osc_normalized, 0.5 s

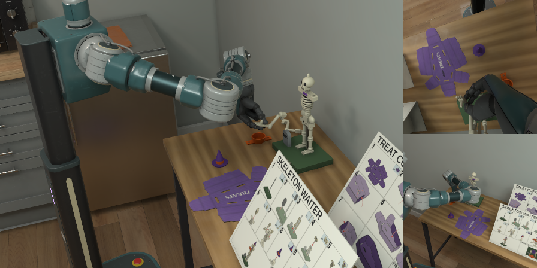R 495 -294 969, 28 -84 -47, -34 37 -86, 3, tips 14 36 124, 24 54 125, 6 53 125, -10 42 56, -22 42 51. Base. Camera -353 -1643 1903, 36 78 -51, 88 -47 -8

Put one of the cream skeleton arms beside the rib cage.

[0.406, -0.264, 0.395, -0.345, -0.321, -0.269, 1.00, 0.010, 0.017, -0.005, 0.000, 0.000, 0.000, 0.002, -0.011, -0.007, 0.004, 0.009, -0.003, 0.000, 0.000, 0.000, 0.000, 0.000, 0.000]
